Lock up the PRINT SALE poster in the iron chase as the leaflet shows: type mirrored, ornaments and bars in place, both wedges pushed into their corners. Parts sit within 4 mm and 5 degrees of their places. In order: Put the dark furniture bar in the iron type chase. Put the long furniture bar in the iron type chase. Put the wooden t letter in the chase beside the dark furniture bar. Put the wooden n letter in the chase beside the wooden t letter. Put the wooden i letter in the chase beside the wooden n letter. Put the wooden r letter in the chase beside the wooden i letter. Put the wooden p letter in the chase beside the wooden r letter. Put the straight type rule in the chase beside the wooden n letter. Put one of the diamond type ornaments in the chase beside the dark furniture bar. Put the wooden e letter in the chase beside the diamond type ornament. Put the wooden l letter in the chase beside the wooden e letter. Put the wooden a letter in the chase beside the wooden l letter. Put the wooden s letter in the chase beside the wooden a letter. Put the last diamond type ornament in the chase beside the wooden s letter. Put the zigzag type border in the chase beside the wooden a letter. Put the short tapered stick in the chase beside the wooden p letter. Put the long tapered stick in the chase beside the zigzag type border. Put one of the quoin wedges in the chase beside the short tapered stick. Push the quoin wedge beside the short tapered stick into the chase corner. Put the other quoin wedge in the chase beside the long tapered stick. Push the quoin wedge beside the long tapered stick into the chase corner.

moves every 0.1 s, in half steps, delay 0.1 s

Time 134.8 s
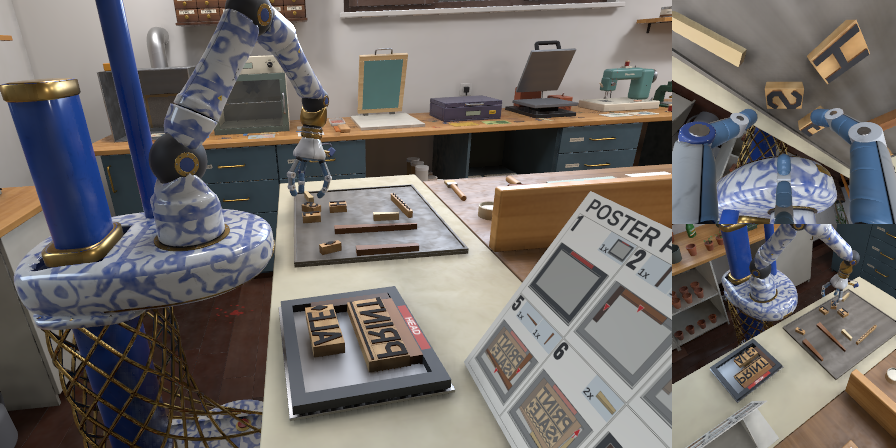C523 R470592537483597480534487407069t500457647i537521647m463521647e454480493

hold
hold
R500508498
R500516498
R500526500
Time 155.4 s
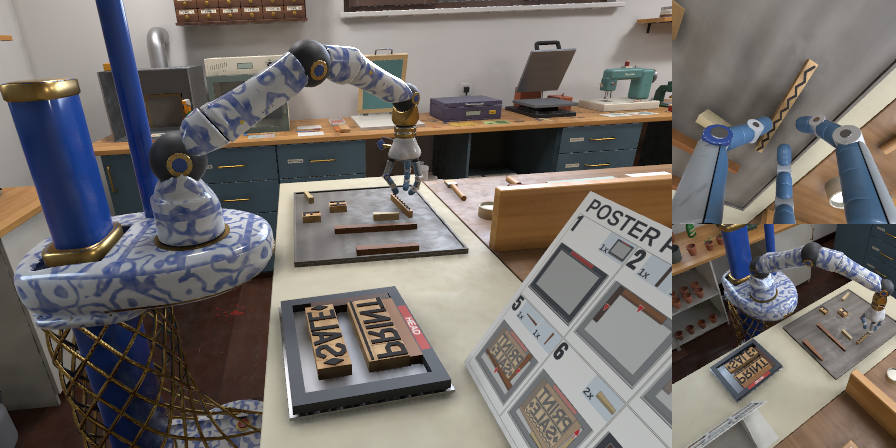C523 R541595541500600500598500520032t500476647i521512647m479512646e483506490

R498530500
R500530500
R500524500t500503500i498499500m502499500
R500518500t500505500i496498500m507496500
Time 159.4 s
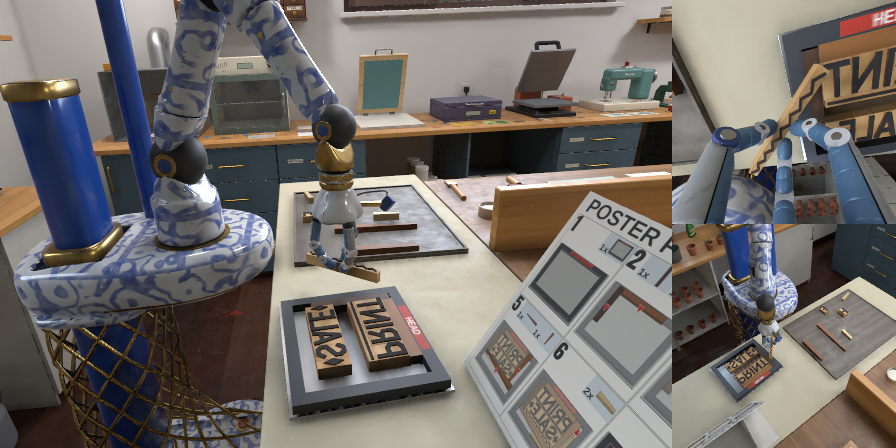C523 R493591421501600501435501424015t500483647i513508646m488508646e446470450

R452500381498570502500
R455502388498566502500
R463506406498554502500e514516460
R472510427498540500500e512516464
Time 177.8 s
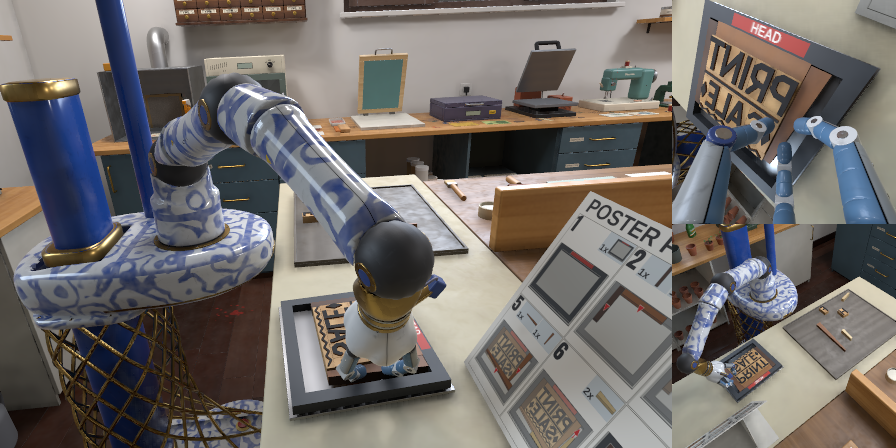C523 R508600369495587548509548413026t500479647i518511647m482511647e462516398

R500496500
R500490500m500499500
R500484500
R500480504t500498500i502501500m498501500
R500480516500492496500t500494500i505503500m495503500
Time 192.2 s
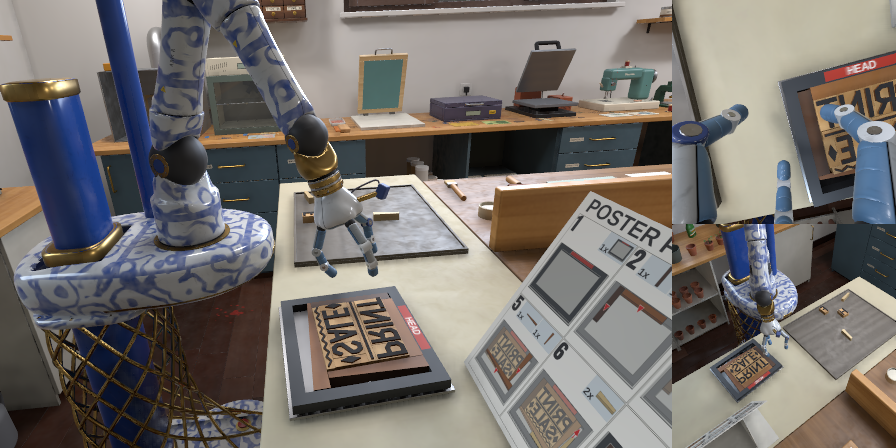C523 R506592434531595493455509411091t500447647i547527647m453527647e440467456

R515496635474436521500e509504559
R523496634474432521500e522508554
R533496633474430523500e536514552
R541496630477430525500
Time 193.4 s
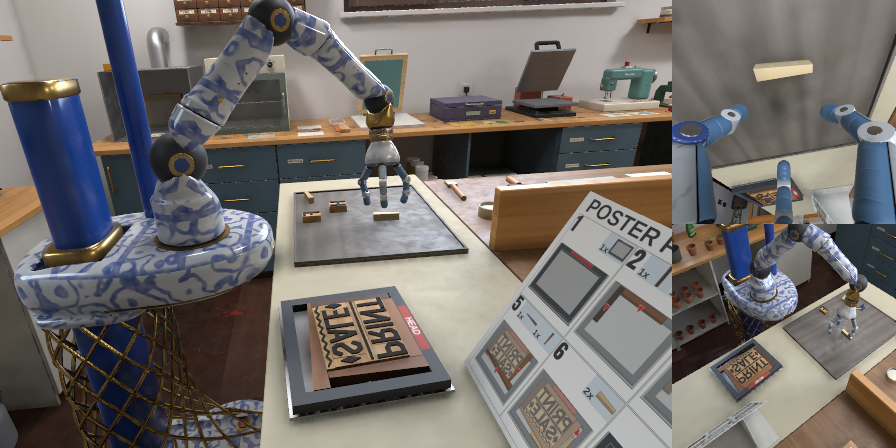C523 R525590510502597474584485448091t500447647i547527647m453527647e469488487

R506514519500488504500
hold
hold
hold
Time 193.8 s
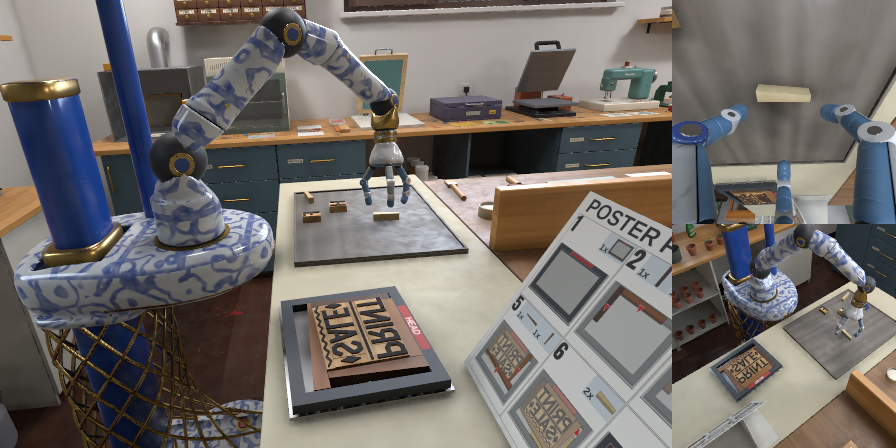C523 R527593514501597474588487455091t500447647i547527647m453527647e470490489

R500508500
R498516500
R498524500
R500528500
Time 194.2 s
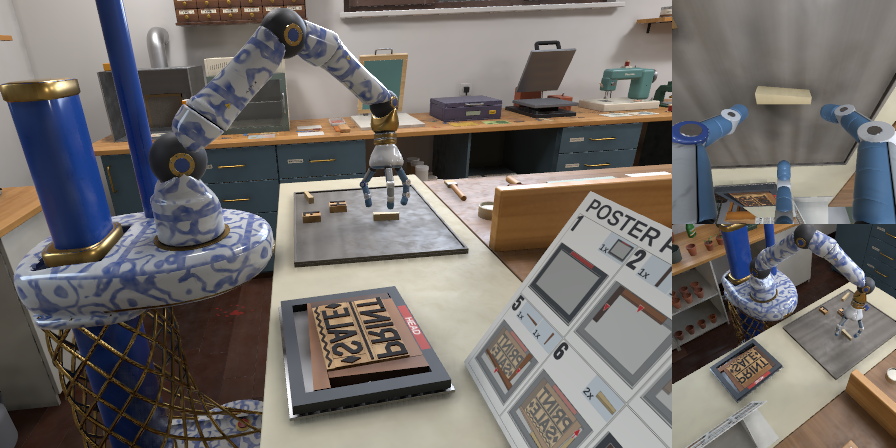C523 R526595514501597474588487455091t500447647i547527647m453527647e471491489

R500528500
R500524500t500502500i497499500m502499500
R500516500t500508500i493496500m507496500
R500512500t500511500i490494500m510494500
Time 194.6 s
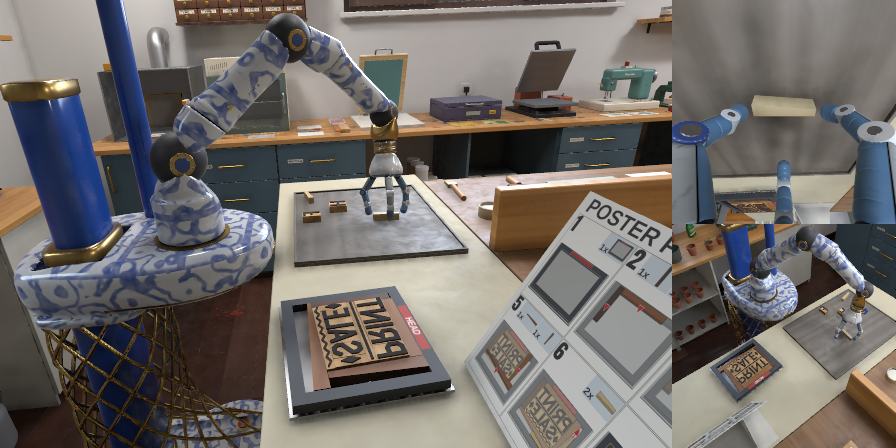C523 R526601514501597474588487454089t500448647i546527647m454526647e473493491

Rt500512500i490494500m510494500
Rt500500499i498498500m501500500
Rt500500499i498496499m500500499
hold
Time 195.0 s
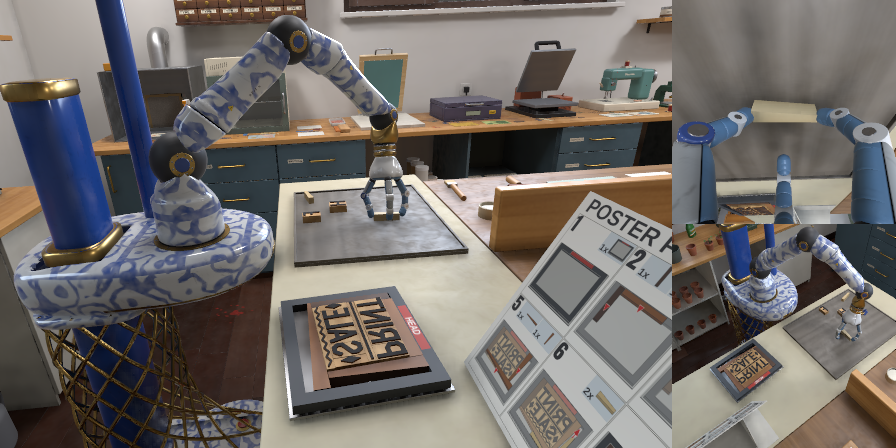C523 R526602514501597474588487455076t500453647i540525647m462522647e473494491

Rt500506499i495495499m503498499
hold
hold
hold
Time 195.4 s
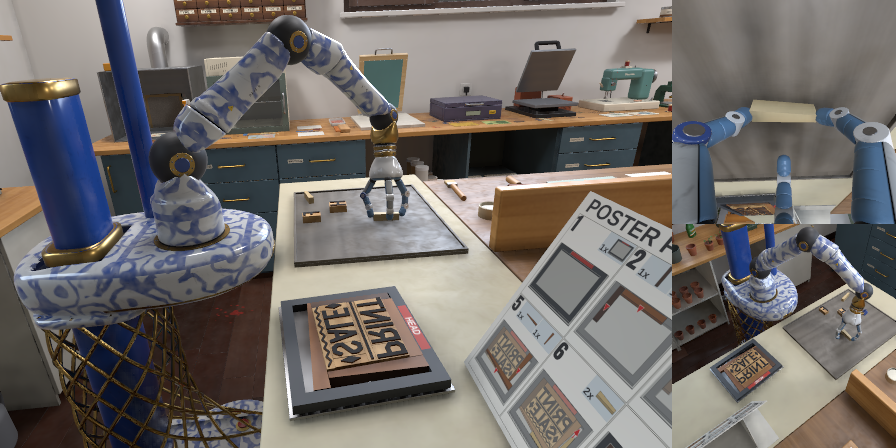C523 R527602514501597474588487455074t500453646i540525646m464521646e473494491

R500490500
R500478500t500504500i496494500
R500466500
R500462498
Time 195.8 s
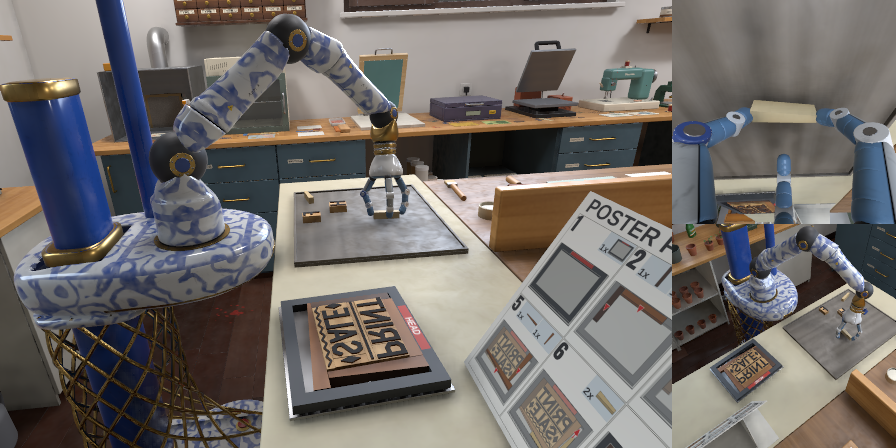C523 R526599514501597474588487455074t500453646i540525646m464520646e472492490

R498466486
R495476470
R490484447500498500500e488474465
R488486425
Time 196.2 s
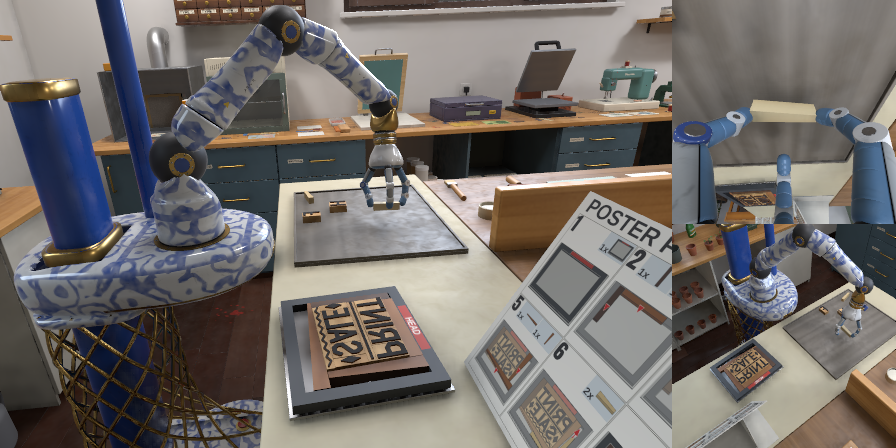C523 R526592510501597474588487455074t500453647i540525647m464520646e469487485

R483488399500498502500
R481492383498496502500
R478496376498496500500
R478498376500496500500
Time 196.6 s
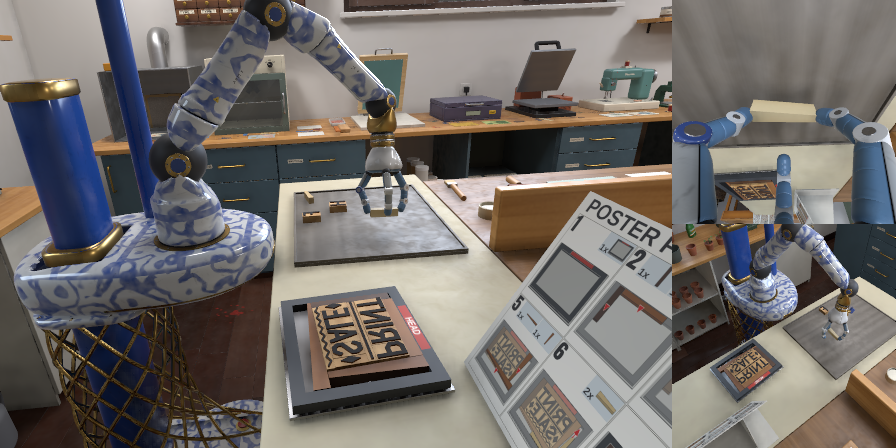C523 R522591488502597474589487457074t500453647i540525647m464520646e463479474

R478496374
R478496374498498502500
R478498376498496502500
R480498375
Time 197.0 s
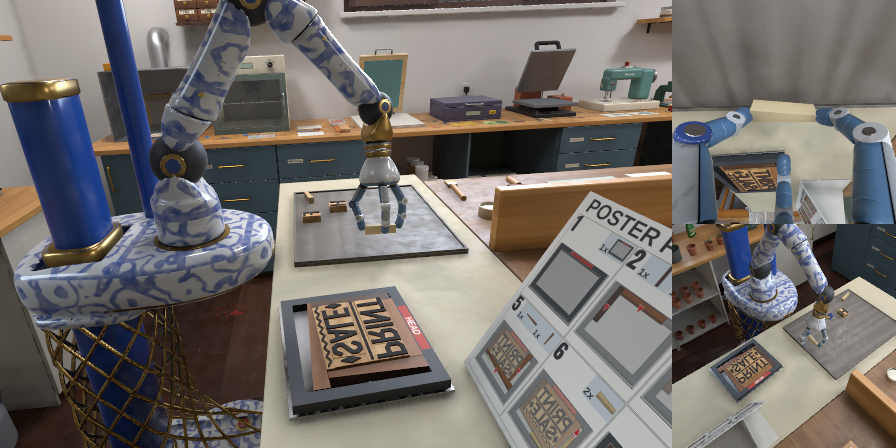C523 R518590461502597474590487459074t500453647i540525647m464520646e457474464

R480498373498496500500
R478498374
R478496376500498500500
R478496376500496500500
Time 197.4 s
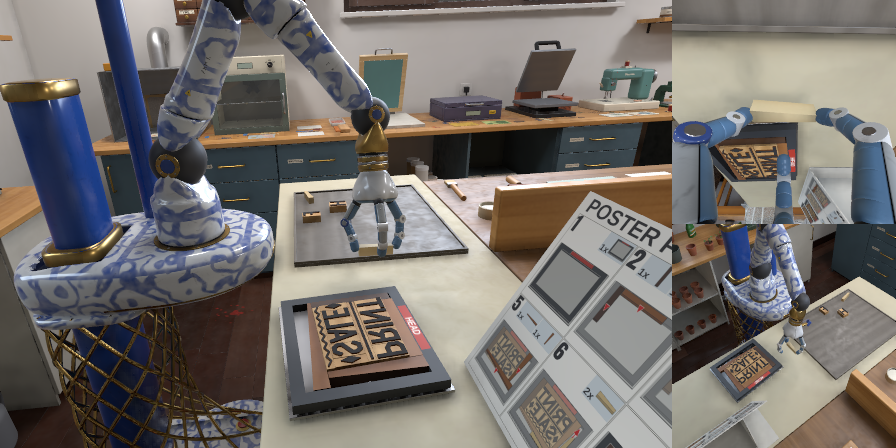C523 R513590434503597474591487462074t500453647i540525647m464520646e453472454

R478498374
R478498374498498500500
R478498376498496500500e494508444
R478496376
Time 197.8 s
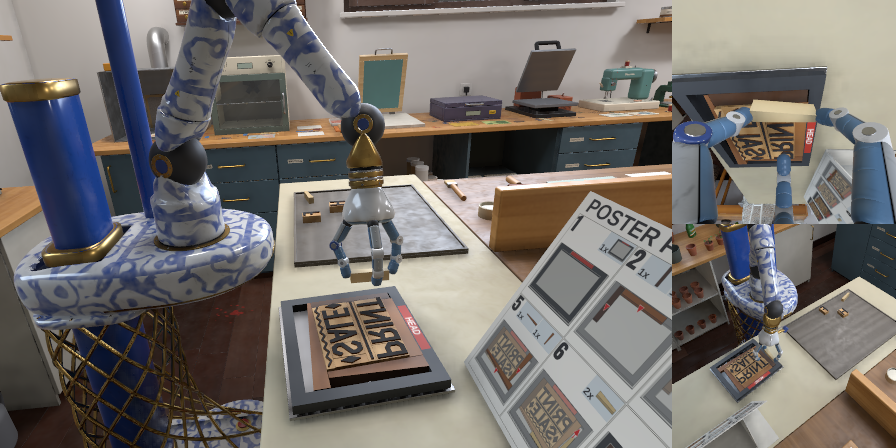C523 R509590407503597475592487464074t500453647i540525647m464520646e452473444

R478498374498496500500
R480498375
R479500382500498500500
R480500390500498498500
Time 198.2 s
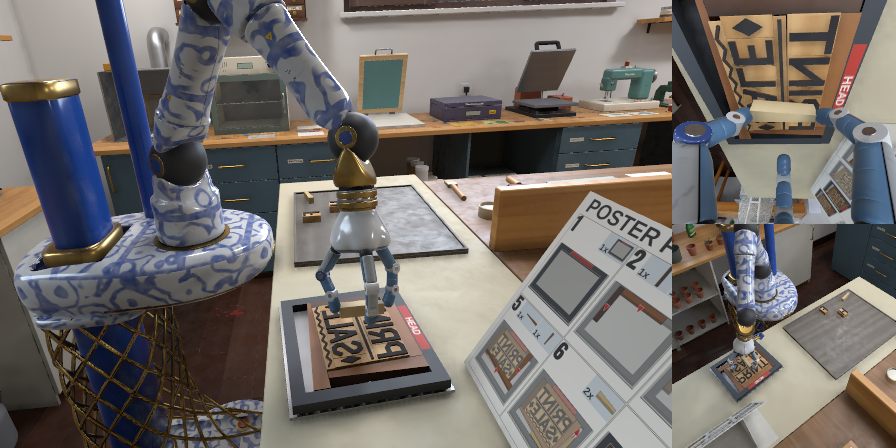C523 R505589380504597475593487466074t500453647i540525647m464520646e451477431

R484504407498496498500
R488508431
R493514456
R495514476
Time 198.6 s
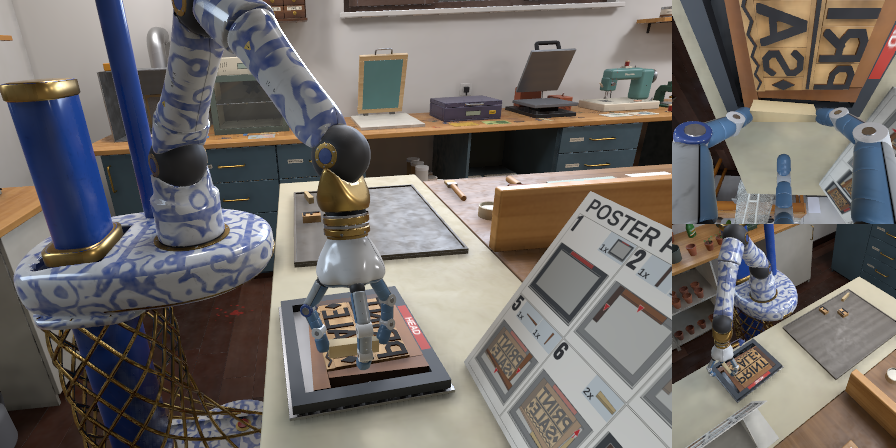C523 R502591362505597475594487468074t500453647i540525647m464520646e451482422

R497510490
hold
hold
hold
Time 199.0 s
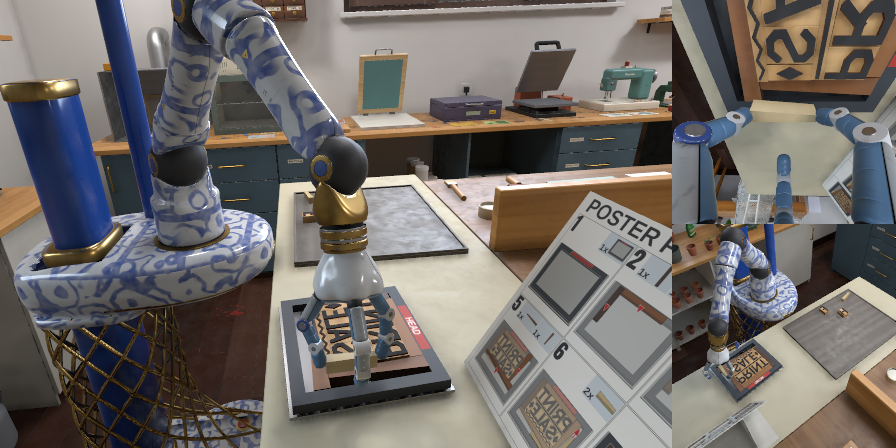C523 R501592360505597474594487468074t500453647i540525647m464520646e451482421

R504498500499500506500
R506498501497500510500
R508500501496498517500
R508500501496498521500
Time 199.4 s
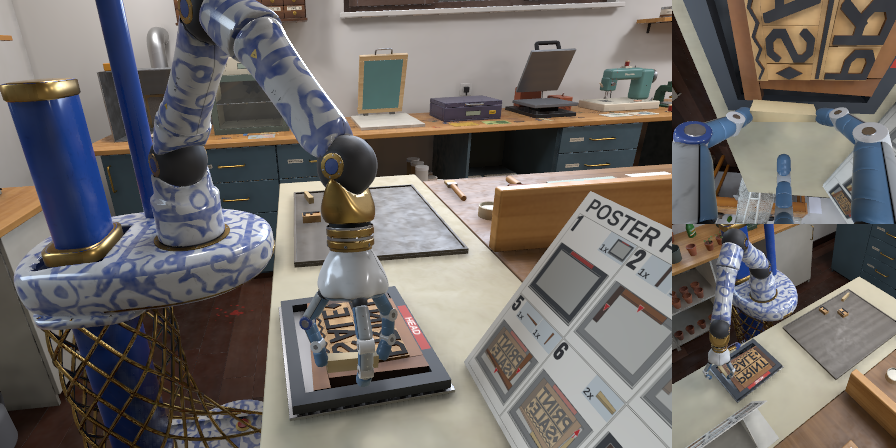C523 R502592360498596473595493469074t500453647i540525647m464520646e455484422

R508500501498500516500
R506502501499500510500
R500508500498500504500
R500518500
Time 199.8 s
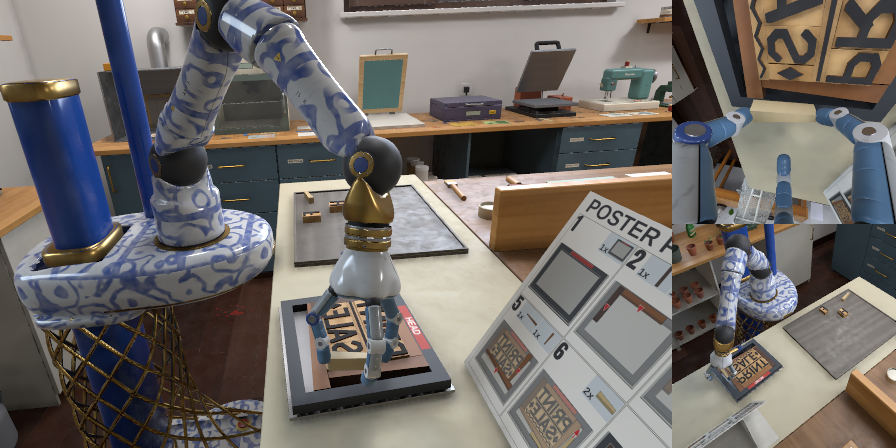C523 R503593360490595472595501470074t500453647i540525647m464520646e459486422

R500524500
R500524500
R500518500
R500512500
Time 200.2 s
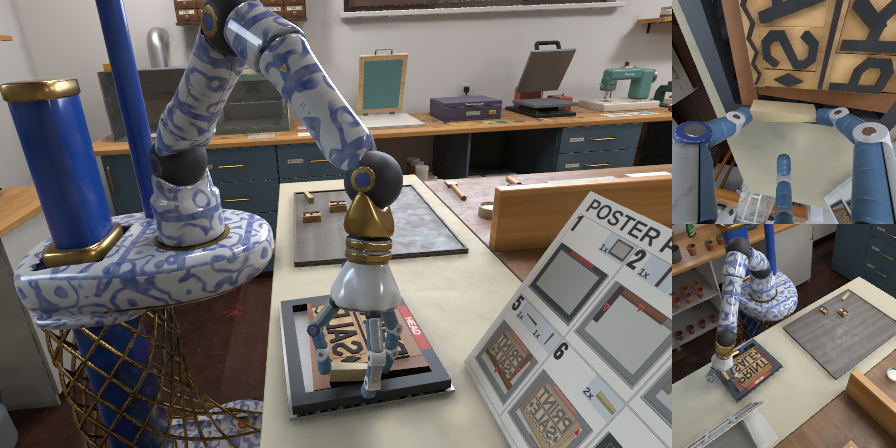C523 R503598360490595472595501470074t500453647i540525647m464520646e461489421

R506510501501500494500
R512512503502500486500
R514510500504500481500
R514508502504500479500
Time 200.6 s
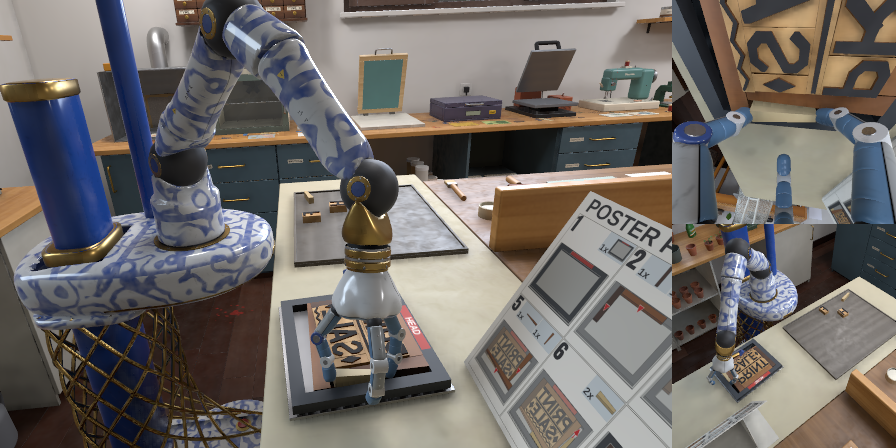C523 R505600360498596473595493469074t500453647i540525647m464520646e460489420

R510506501504500481500
R506504501502500486500t500503500i498495500
Rt500501500i499498500
R500500500t500499500i500501500
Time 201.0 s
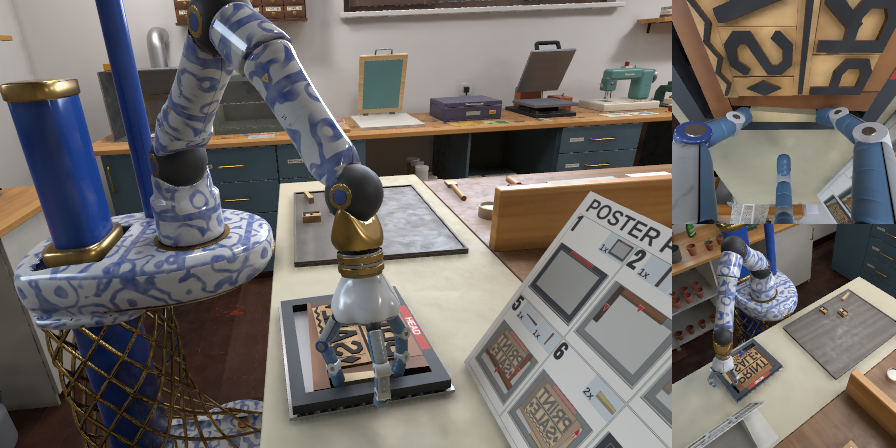C523 R507601361508596474594484469074t500452647i541524647m464520646e457488418

Rt500499500i501501500m499501500
Rt500498500i502501500m498501500
Rt500498500i503501500m497502500
Rt500498500m497502500
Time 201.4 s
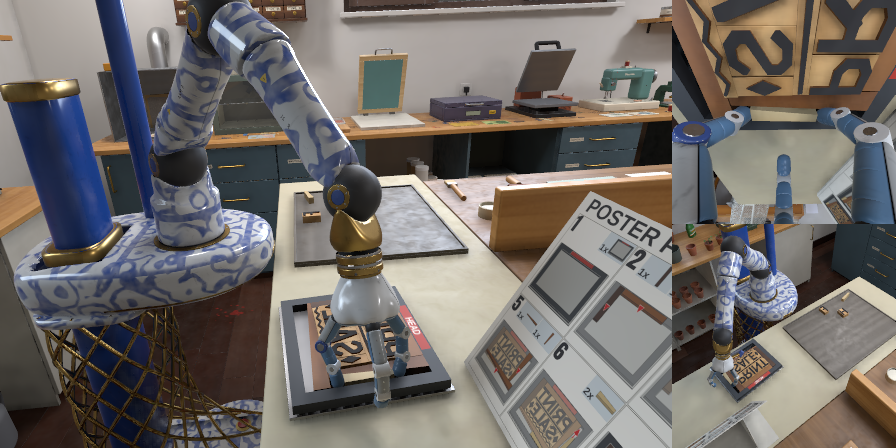C523 R507601361508596475594484469078t500450647i542526647m463521646e457488418

Ri503501500
Ri503501500
Ri503501500
Rt500501500i503501500
hold
Ri504501500
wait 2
R500500502
R500502502
Ri504500500
Ri505500500
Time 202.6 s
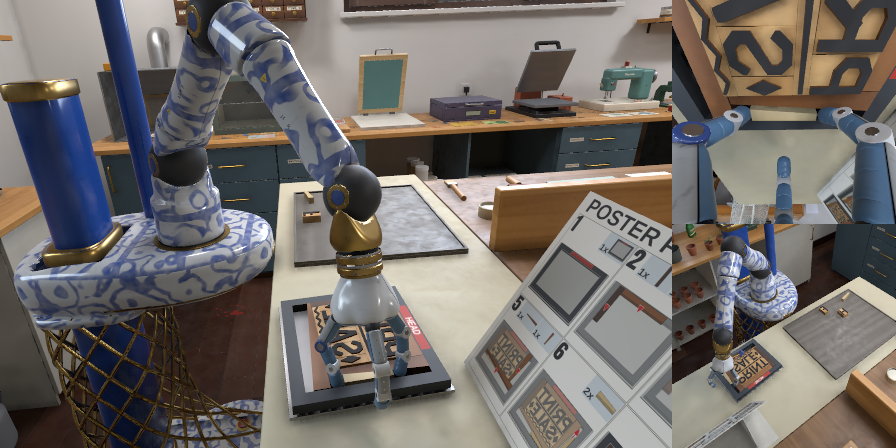C523 R507602361508596475594484469081t500450647i543527647m461522646e457488418

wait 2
R498498502501500494500
R496494500503500488500
R496490500502500486500i506499500
R496490500503502488500
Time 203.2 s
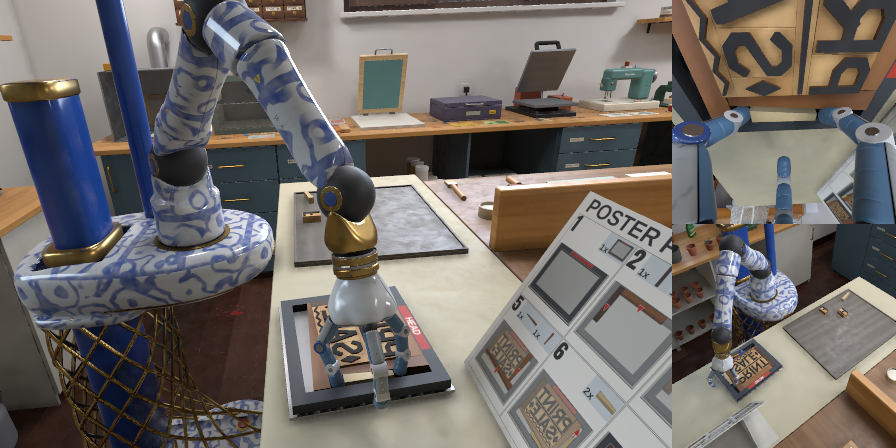C523 R507601361513596476593479468082t500450647i544527647m461522646e453486417

R502496502503500492500
R510498501
R519500504500500500500i502500500
R527500505i501500500
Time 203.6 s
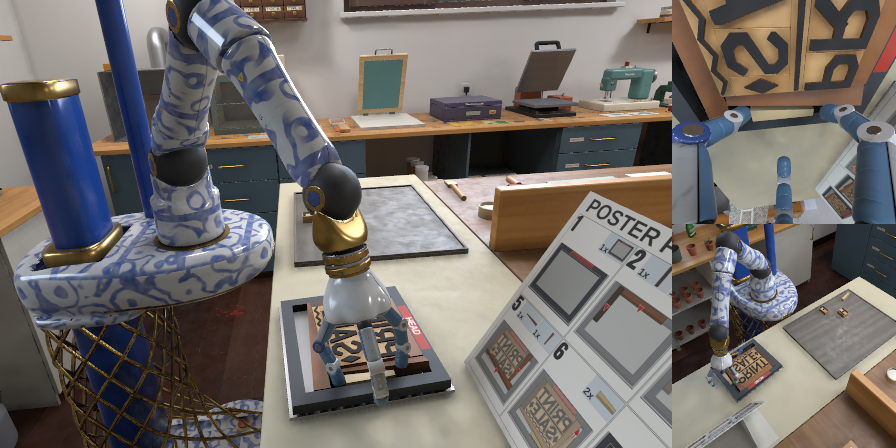C523 R508600361518596477591475468083t500450647i546526647m461522646e452486416

R533500504
R537500504i501500500
R533500504i501500500
R527500505i500501500
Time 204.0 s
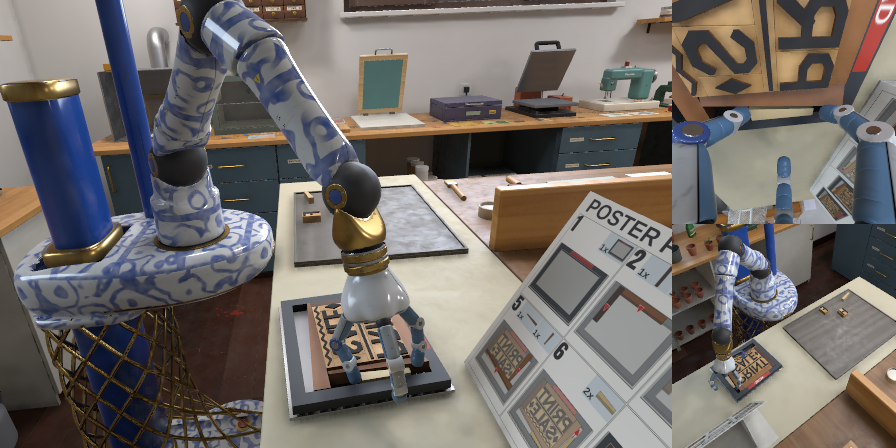C523 R515600362517596477591476467082t500450647i546526647m461523646e456488416

R517500504
R508500501
Ri499499500
Ri498499500m498501500
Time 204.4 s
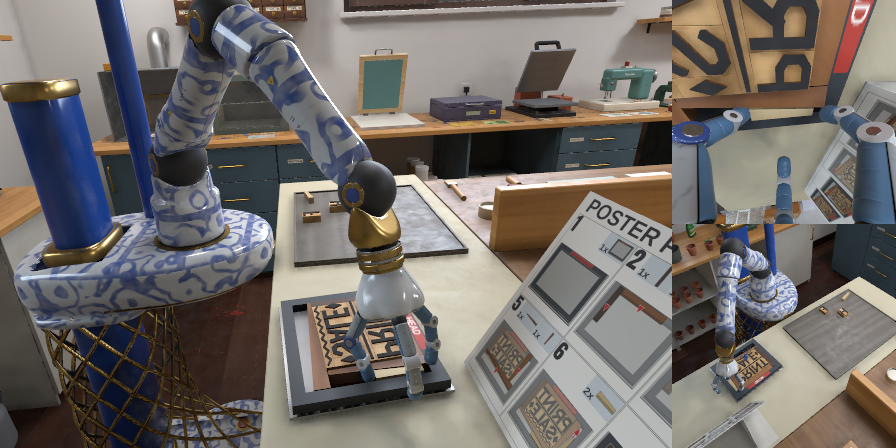C523 R518600363517596477591475467082t500450647i545527647m461523646e457489417

Ri498498500m496502501
hold
hold
Rm499501500
R504500500
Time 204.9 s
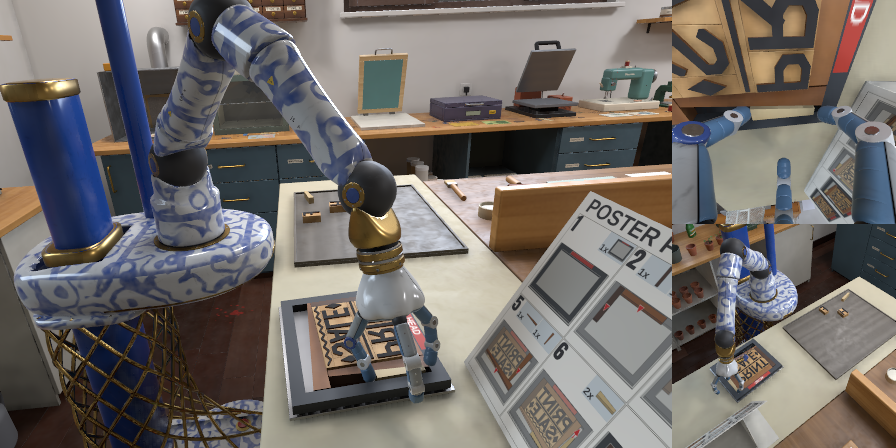C523 R518600363518596477591475467083t500450647i543525647m457524647e457489417

R508500501
R508500501
R508498501
R510498501
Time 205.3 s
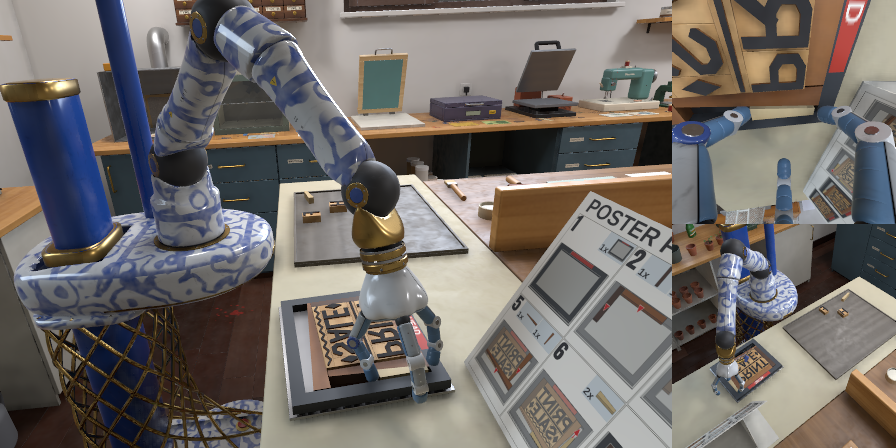C523 R519600363517596477591475467084t500450647i543525647m457525646e458490417

R512500503
R510500503
R510500501
R506500501
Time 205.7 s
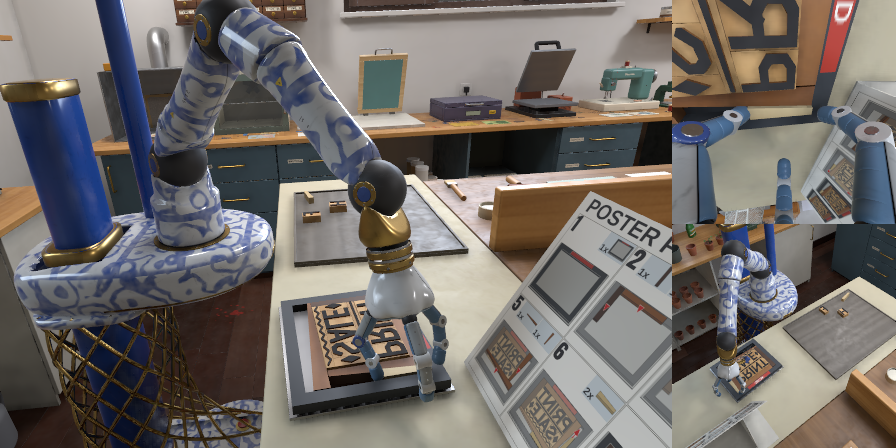C523 R521600363517596477591476467085t500448647i543525647m457525646e460490417

R500498500
R494496499500500498500t500504500
R492496499
R494492499t500503500
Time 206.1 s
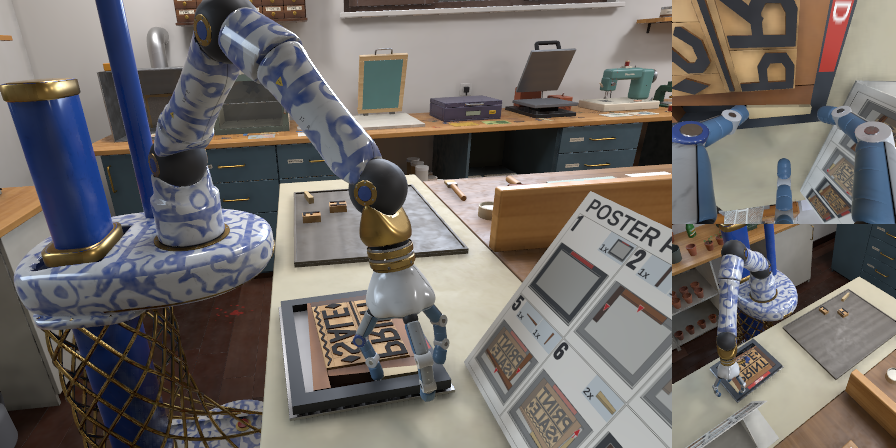C523 R521599363518596477591475468084t500449647i543525647m457525646e459490417

R496490498
R498488500t500499500
R498488500t500499500
R500492500
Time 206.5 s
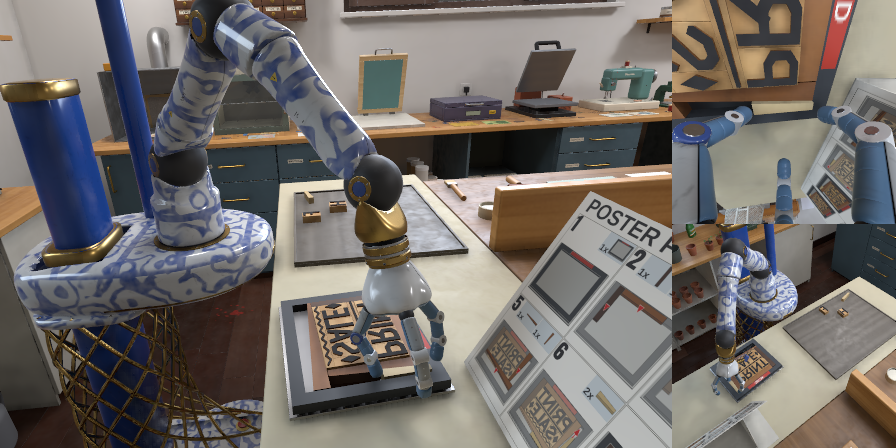C523 R520597363518596477591475468083t500451647i543525647m457525646e457488418

R500496500
hold
hold
R500492500
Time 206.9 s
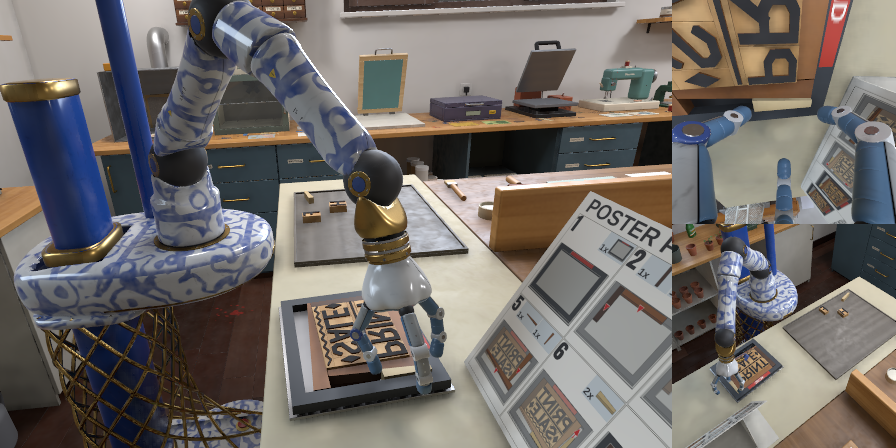C523 R520597363518596477591475468083t500450647i543525647m457525646e457488418

R500484502t500497500i502501500m497501500
R498480514500496500500t500496500i504502500m496502500
R493482531500492502500t500496500
R490484551500488502500i502501500
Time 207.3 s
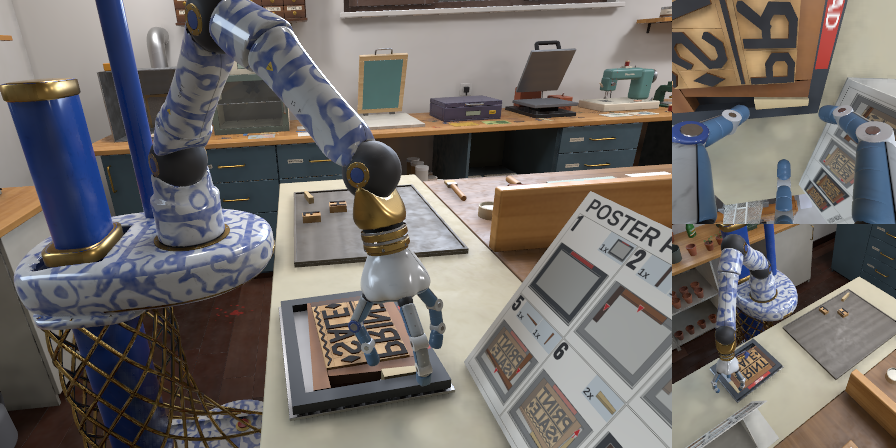C523 R519593366518596477592475470090t500447647i546527647m454526646e455485420

R486488572500482504500
R479490597501476506500
R475492616501472506500
R474496624501470506500
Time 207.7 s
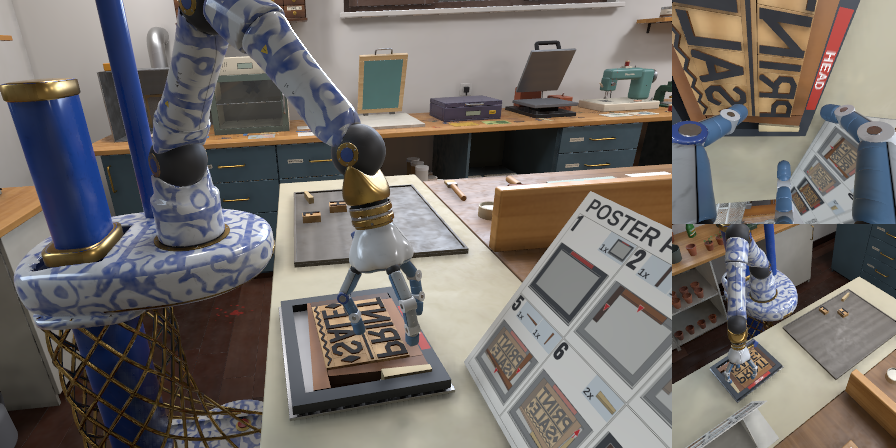C523 R515591385519596480596478486091t500446647i547527647m453527646e450477430

R474498626501470506500
R474498626503470506500
R474498626503470506500
R476500625501468506500
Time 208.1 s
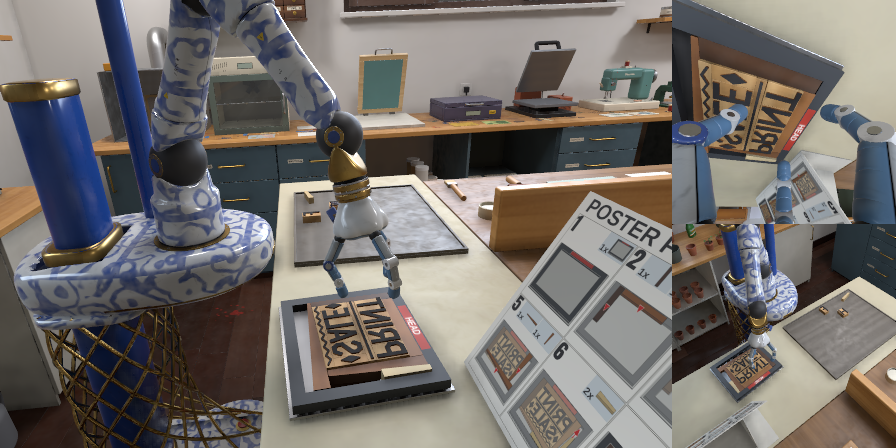C523 R509590412520597484598481508091t500446647i547527647m453527646e444471442

R476500625501468506500
R480498627502468504500
R484498627502470504500
R490500628500468504500
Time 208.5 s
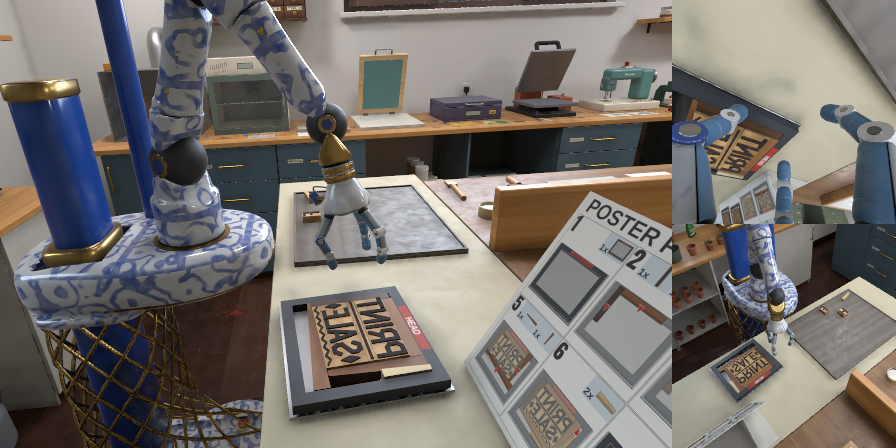C523 R504590439521597488594484530092t500446647i547527647m453527646e439467452

R496500629500468504500e497496525
R496500629502470502500
R494500627502470502500
R486498628500470502500
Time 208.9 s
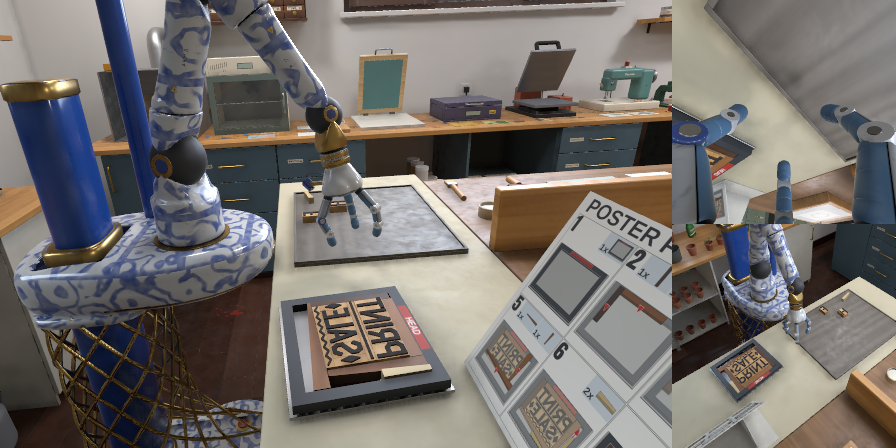C523 R503590466521597492585486551092t500446647i547527647m453527646e439467458

R478498627500470502500
R468500624502470500500
R460500623502470500500
R453498622502470500500
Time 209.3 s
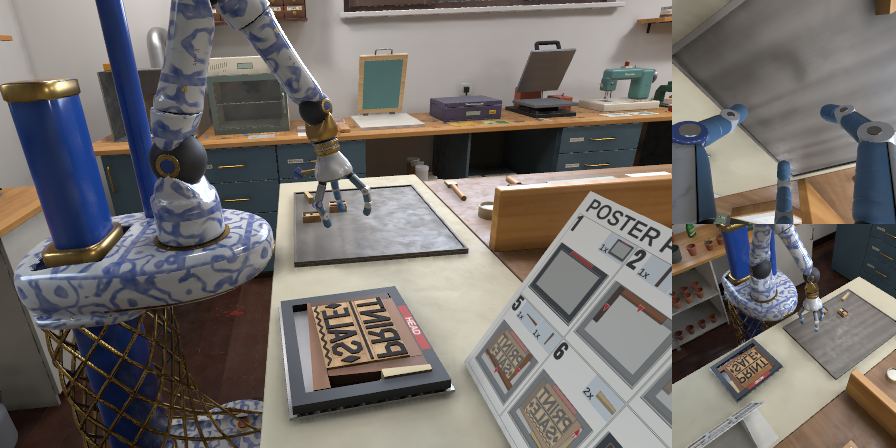C523 R496590493523597496572486568092t500446647i547527647m453527646e439467465

R453498620500468502500
R457500620500468502500
R462500623502468500500
R468500626502468498500
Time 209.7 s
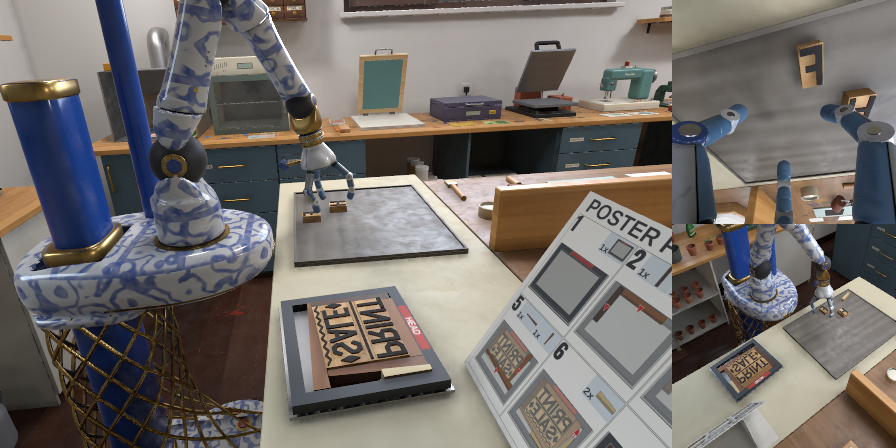C523 R487590518523597501554487583092t500446647i547527647m453527646e442468472

R470498626500468498500
R474498626500470498500e542528548
R474498624500470498500
R475500618500470498500
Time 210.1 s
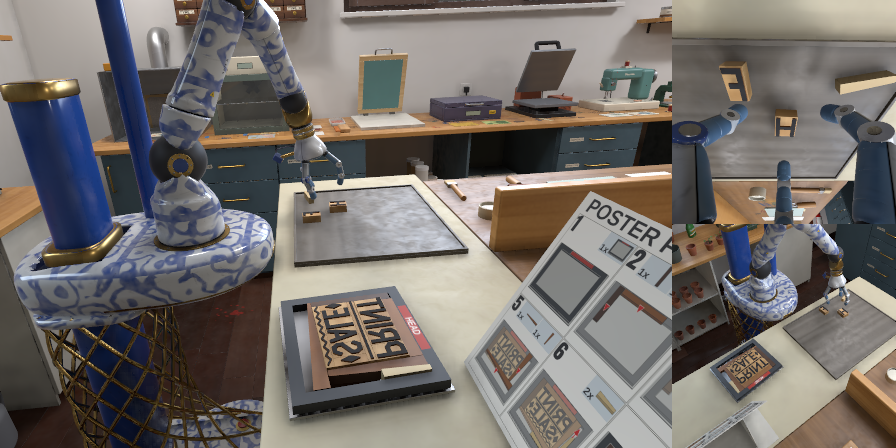C523 R480589545524597504534488593092t500446647i547527647m453527646e450474483

R476502609502472498500
R480506591502476498500
R486510570502482498500
R491514545502488498500
